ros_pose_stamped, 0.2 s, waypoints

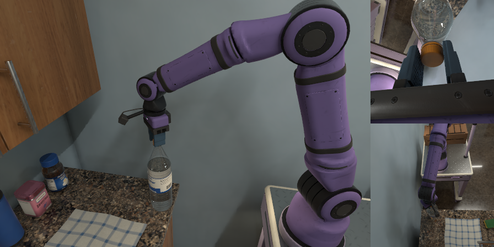R 766 -128 1227, -1 0 -100, 64 -77 0, 31. Camera 552 465 1640, 17 -85 -49, -98 -19 0
pose: {position: {x: 0.7656, y: -0.1276, z: 1.2267}, orientation: {x: 0.941, y: 0.339, z: -0.004, w: 0.001}}
gripper: {position: 0.0306}

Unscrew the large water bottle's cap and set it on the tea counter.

pose: {position: {x: 0.7648, y: -0.1281, z: 1.2261}, orientation: {x: 0.941, y: 0.340, z: -0.004, w: 0.001}}
gripper: {position: 0.0207}
